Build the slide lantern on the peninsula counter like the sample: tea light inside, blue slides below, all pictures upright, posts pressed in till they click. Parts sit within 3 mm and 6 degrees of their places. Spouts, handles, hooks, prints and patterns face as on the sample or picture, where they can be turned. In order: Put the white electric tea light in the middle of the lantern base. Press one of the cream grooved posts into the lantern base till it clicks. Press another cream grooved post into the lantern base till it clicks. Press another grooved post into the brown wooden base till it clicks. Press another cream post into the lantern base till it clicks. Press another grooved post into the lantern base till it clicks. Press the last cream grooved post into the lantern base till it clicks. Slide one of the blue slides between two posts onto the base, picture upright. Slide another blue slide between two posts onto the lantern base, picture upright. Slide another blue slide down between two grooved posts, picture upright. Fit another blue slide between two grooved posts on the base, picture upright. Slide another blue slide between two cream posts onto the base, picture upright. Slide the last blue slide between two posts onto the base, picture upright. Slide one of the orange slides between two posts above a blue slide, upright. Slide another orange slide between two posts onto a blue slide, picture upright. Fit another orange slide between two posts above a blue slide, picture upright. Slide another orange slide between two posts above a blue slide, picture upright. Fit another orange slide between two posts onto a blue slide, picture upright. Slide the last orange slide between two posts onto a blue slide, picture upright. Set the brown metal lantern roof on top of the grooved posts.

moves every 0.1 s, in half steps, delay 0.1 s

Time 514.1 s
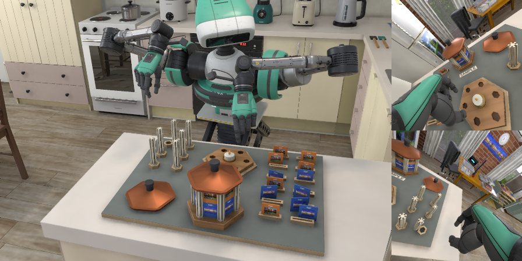C528 R460630559500600501448501415015t515526624i515568625m506544574r490540566l478539560e413602637 L532645516501600499510501600029t515484624i515423626m506457574r490460564l478460557e619602550

R567552454500506500500 L564418497500514500500r500499502
R552552466 L566420498500512500500l501501501
R530540480 L568418498500512500500r500500501
R509528493 L568418500500512498500
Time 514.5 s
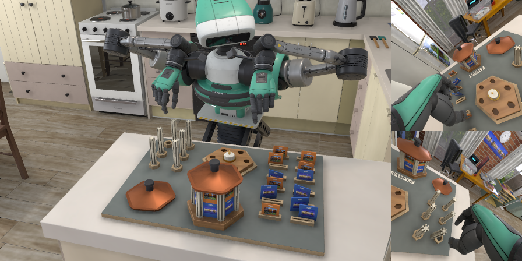C528 R474640549499600502445501417018t515524624i515570625m506544574r490540566l478539560e420599621 L545629516501600498519501598029t515484624i515423626m506457574r490460566l478460558e630607557

R500514500 L566420500500514498500
L566422500500514500500l500500501
L560434499502510500500
L550450498502508500500
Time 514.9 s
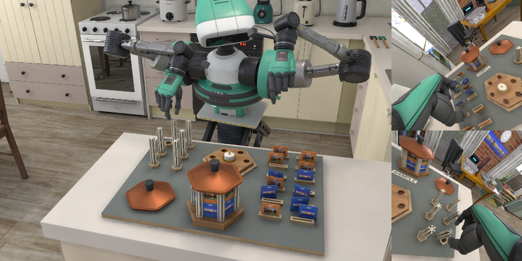C528 R475644548500600501445501417018t515524624i515570625m506544574r490540566l478539560e420600619 L561611516501600498529501596029t515484624i515423626m506457574r490460566l478461559e635611562

L530478499
L514500500500502498500
L504508502
L500504500
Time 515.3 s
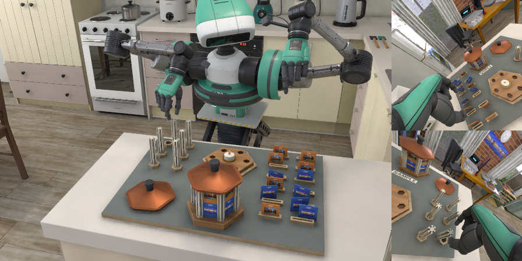C528 R475644548500600501445501417018t515524624i515570625m506544574r490540566l478539560e420601619 L567608516501600499532500595029t515484624i515423626m506457574r490460566l478461560e636612563

hold
hold
hold
R500516500500502498500
R502532500500504498500t500503500i500497500
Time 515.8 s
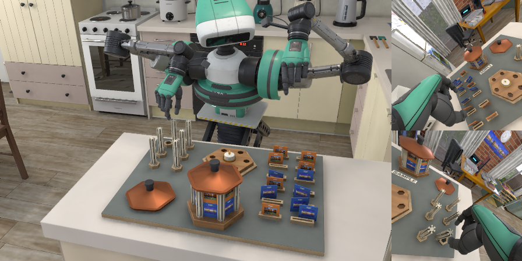C528 R475644548500600501445501417018t515524624i515570625m506544574r490540566l478539560e420600619 L567608516502600499532500595029t515484624i515423626m506457574r490460566l478461560e636612563

R502538500t500506500i500495500
R502530500i500495500
R500518500t500505500i500495500
Rt500504500i500495500
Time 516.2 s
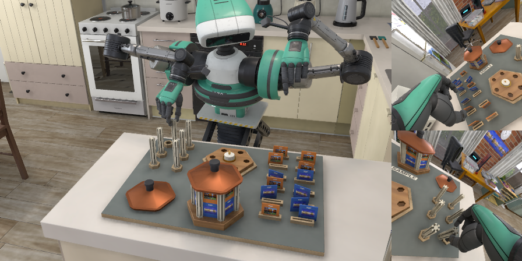C528 R476651548501600501444501417011t515529624i515565625m506544574r490540566l478539560e420603618 L566608516502600499532500595029t515484624i515423626m506457574r490460566l478461560e636612563

Rt500504500i500495500
Rt500504500i501495500
Rt501504499i501495499
Rt501513495i502487495m500500497r500500498l501500498
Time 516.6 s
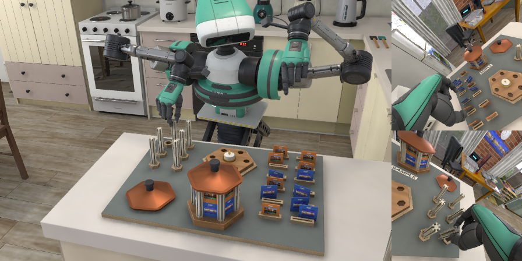C528 R476652548500600501444501417006t515532625i516561626m506544574r490540566l478539560e419603618 L566608516502600499532500595029t515484624i515423626m506457574r490460566l478461560e636612563

Rt502521492i503480491r500500497
R500490502t502522491i503479491m500500497r500500497l501500497
R500472502t502522492i504479492m500500497r500500497
R500446500498496500500m500500497r500500497l501500497
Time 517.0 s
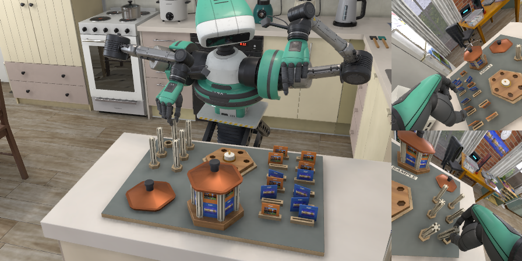C528 R476649548501600501443501418004t515533624i516560625m507544571r490540563l479539557e420602618 L566608516502600499532500595029t515484624i515423626m506457574r490460566l478461560e636612563

R502420496498486500500m500500497r500500497e506472517
R507406487500478500500i502479491m500500497r500500497l500500498
R517400474500474500500t504521492m500500497r500501497l500500498
R531412458500474500500
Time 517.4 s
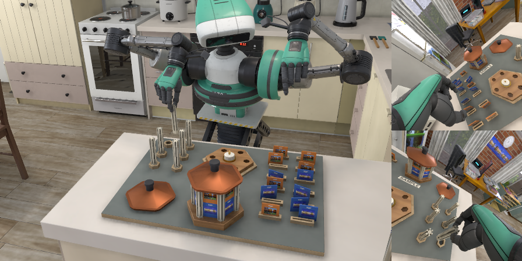C528 R476635546500600501452501412004t514533624i517560625m507544567r490540559l479539554e421598620 L566608516502600499532500595029t515484624i515423626m506457574r490460566l478461560e636612563

R550430442500472500500t505522492m500500497r500501498l500501498
R567456432500472500500
R578480429500472500500
R585500432500474500500m500501498r499501499l500501499
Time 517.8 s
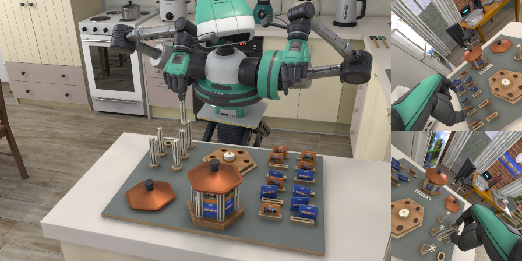C528 R487622534500600501470501405004t515533624i516560625m507544564r491541557l479540552e429594612 L566608516502600499532500595029t515484624i515423626m506457574r490460566l478461560e636612563

R589512437498474498500
R592520443498472498500
R595524447498472498500r500502499l500501499e563508450
R595530453498472498500
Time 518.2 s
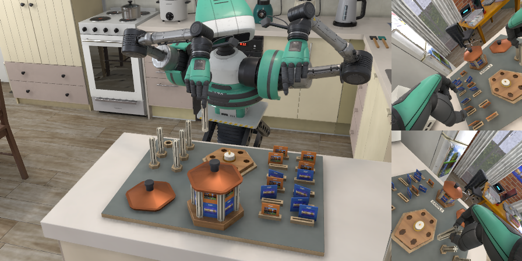C528 R505624522500600502489502401004t515533624i516560625m507545562r490542556l478541551e441595600 L566608516502600499532500595029t515484624i515423626m506457574r490460566l478461560e636612563

R598534460498474498500
R597542467500474500500
R596548475500472500500
R585556484498474498500
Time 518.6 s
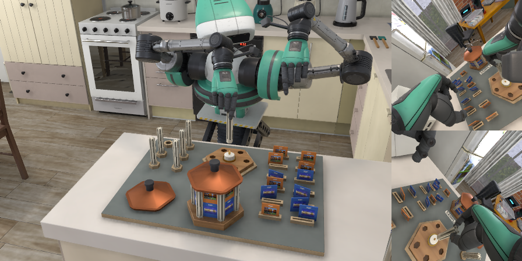C528 R524631514500600502508502400004t515533624i516560625m507545562r490544556l478542550e455598591 L566608516502600499532500595029t515484624i515423626m506457574r490460566l478461560e636612563

R564560493498478498500
R538556498498484498500
R516542500
R502524502
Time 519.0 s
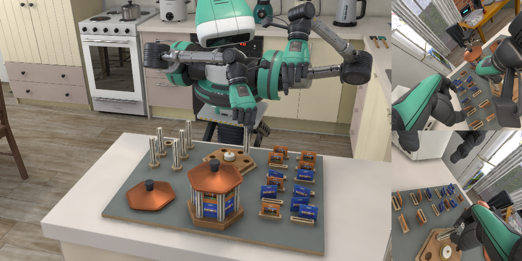C528 R536643512500600501522501402004t515533624i516560625m507545562r490544556l478542550e461604585 L567608516502600499532500595029t515484624i515423626m506457574r490460566l478461560e636612563

hold
hold
R500500500
hold
hold
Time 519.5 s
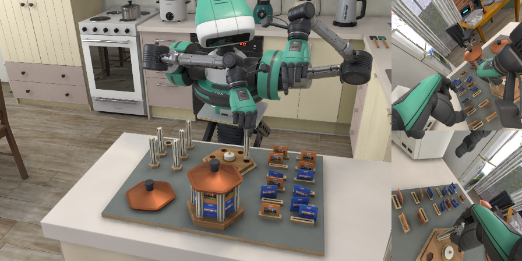C528 R536645513500600501522501402004t515533624i516560625m507545562r490544556l478542550e461605585 L567608516502600499532500595029t515484624i515423626m506457574r490460566l478461560e636612563

hold
R500500502498500500500
R500504502496500500500
R500508502494502501500
R500510500494502501500
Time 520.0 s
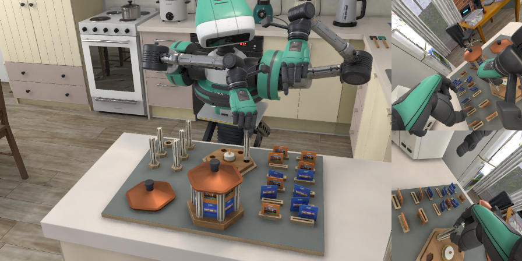C528 R536645513500600499522499402004t515533624i516560625m507545562r490544556l478542550e460605585 L567608516502600499532500595029t515484624i515423626m506457574r490460566l478461560e636612563

R500510500
R500512500
R500512502t504522492
R500510502
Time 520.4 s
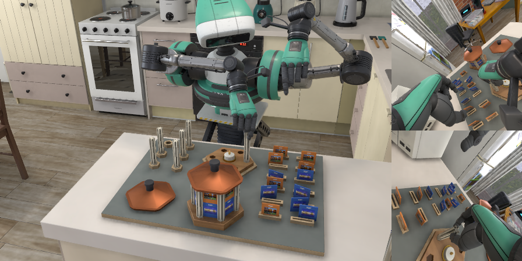C528 R536648513500600497521497402004t515533624i516560625m507545562r490544556l478542550e460605585 L567608516502600499532500595029t515484624i515423626m506457574r490460566l478461560e636612563

R500510500
R500510500
R500510500
R500510500
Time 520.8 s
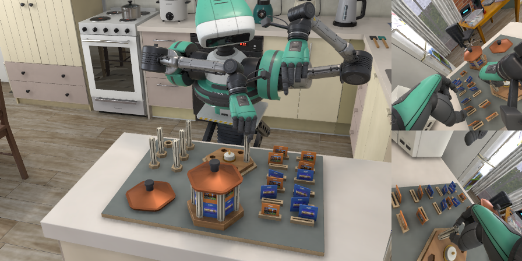C528 R536650513500600497521497402004t516533624i516560625m507545562r490544556l478542550e459606585 L566608516502600499532500595029t515484624i515423626m506457574r490460566l478461560e636612563

R500514500
R500516500
R500518500
hold
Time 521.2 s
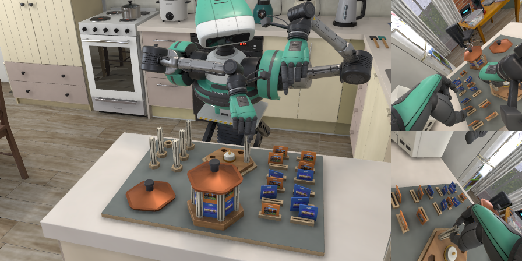C528 R536650513500600497521497402004t516533624i516560625m507545562r490544556l478542550e459606585 L566608516502600499532501595029t515484624i515423626m506457574r490460566l478461560e636612563

hold
Rt503526490i504475489m500500501l500500501
R500518500t506538480i508464479r500499501
R500522500t506540479i508462477
R500524500t506540478i508461476
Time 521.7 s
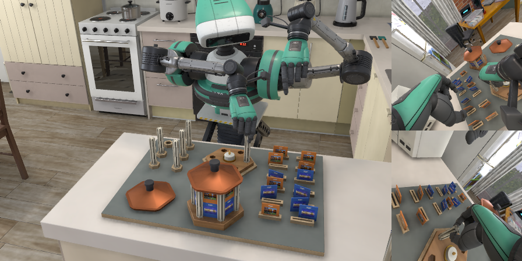C528 R536650513500600496521496402003t516534624i516560625m507545563r490543556l478542551e459607585 L566608516502600499532500595029t515484624i515423626m506457574r490460566l478461560e636612563

R498528500t505539478r500501499
R498530500
R500532500
R500536498
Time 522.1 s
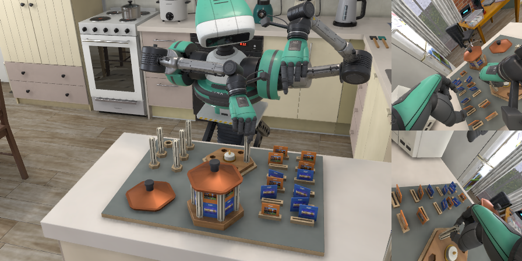C528 R536651513501600496521496402002t516536623i515561625m507545563r490543556l478542551e459607585 L566608517502600499532501595029t515484624i515423626m506457574r490460566l478461560e636612563

R502502496500500500500
R500502496502500502500
R501504494
hold
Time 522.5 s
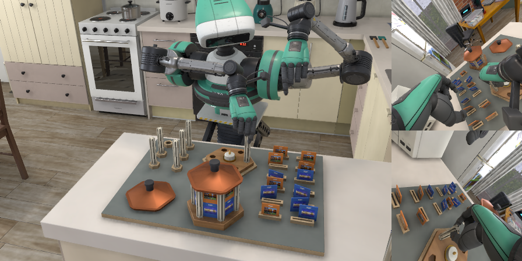C528 R536650513500600496521496402002t516536623i515561625m507545563r490544556l478542551e459607585 L566608516502600499532500595029t515484624i515423626m506457574r490460566l478461560e636613563

hold
R498506498
Rt503531486i507466483
R498506498502500502500t501513496i502486496
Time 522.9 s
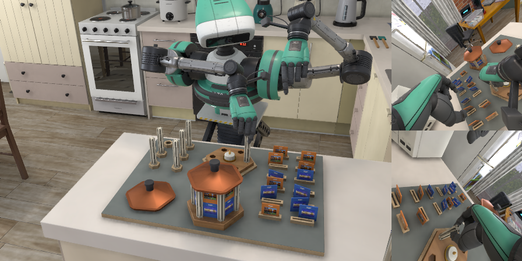C528 R536650513500600496521496402002t516536623i515561625m507545563r490544556l478542551e459606585 L566608516502600499532501595029t515484624i515423626m506457574r490460566l478461560e636612563

R498508498t500500499i500501500
Rt500500499i500502500
R500504498t500502499i500500499
R500486498t500502500i500501500
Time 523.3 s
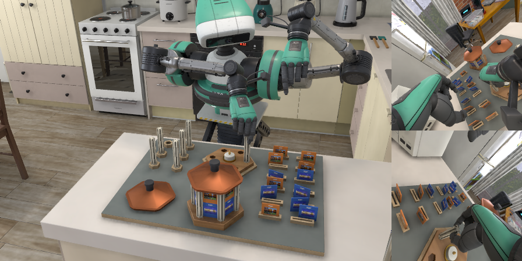C528 R536651513500600497521497402006t516533623i515563625m507545563r490544556l478542551e459607585 L567608516502600499532500595029t515484624i515423626m506457574r490460566l478461560e636612563

R498466500t500499500i500503500
R482460504t500492500i500509500m500498503r500498503l501498502
R461466513t500490500i500507500m500499503r500499503l500499503
R430478520502498500500t499492501i499503500m500498507r500498506l501498505
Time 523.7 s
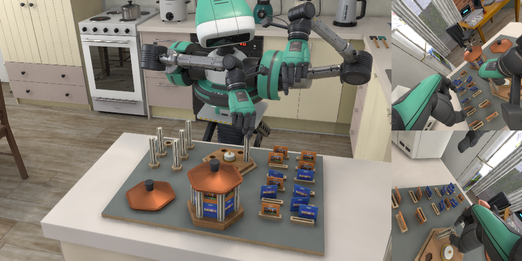C528 R534645513499600497521497402013t516528623i515569625m507544565r490542557l478541552e459605586 L567608516501600499532500595029t515484624i515423626m506457574r490460566l478461560e636612563

R408486525504496500500t499497501m500500506r500499504l500499503
R397492528m500500506
R397494530504498500500t500501500m499501504r500500502l500500502
R399496530
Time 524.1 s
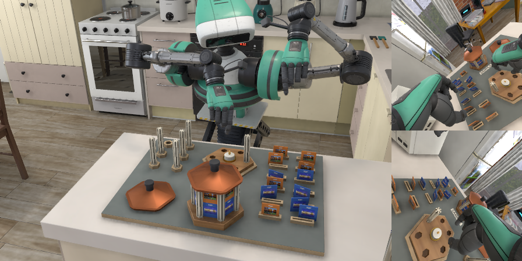C528 R516643518500600498523498403019t515523624i515570625m507543572r490541562l478540556e444605592 L566608516502600499532500595029t515484624i515423626m506457574r490460566l478461560e636612563

R399498530504498502500r500500502
R399498530504496502500m500500501r500500502l501500502
R399500528
R412504524504498500500
